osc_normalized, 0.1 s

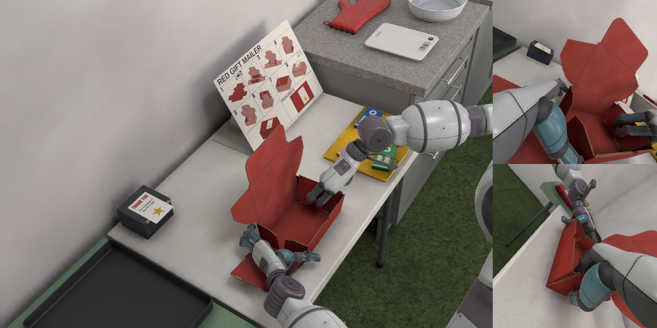R 605 -96 40, 39 3 -92, 19 98 11, 22, tips 20 37 153, 30 77 153, 5 81 153. L 613 96 38, 5 -89 -45, -100 -6 1, 119, tips 21 45 130, 30 -160 130, 6 -161 131. Base. Camera 22 942 1338, 46 -56 -69, -81 -58 -8

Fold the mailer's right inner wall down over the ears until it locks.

[0.000, 0.000, 0.000, 0.000, 0.000, 0.000, 0.88, 0.000, 0.000, 0.000, 0.000, 0.000, 0.000, 0.000, 0.000, 0.000, -0.006, -0.018, -0.012, 0.000, 0.000, 0.000, -1.00, 0.000, 0.000, 0.000, 0.000, 0.000, 0.000, 0.000, 0.000, 0.000, 0.000, 0.000, 0.000]
